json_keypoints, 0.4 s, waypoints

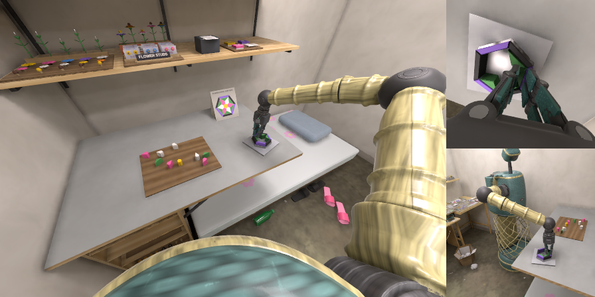R 827 -367 67, 2 2 -100, 84 53 3, 16. Base. Head -10 44. Camera 131 -16 654, 71 -13 -70, -18 -98 0
{"arm": {"points": [824.2, -368.7, 187.3, 811.8, -376.6, 66.8, 842.3, -357.3, 67.9]}, "base": [0.0, 0.0, 0.000], "head": [-0.180, 0.770]}

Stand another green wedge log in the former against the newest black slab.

{"arm": {"points": [819.8, -324.9, 201.6, 801.5, -337.6, 81.6, 839.1, -312.7, 81.7]}}
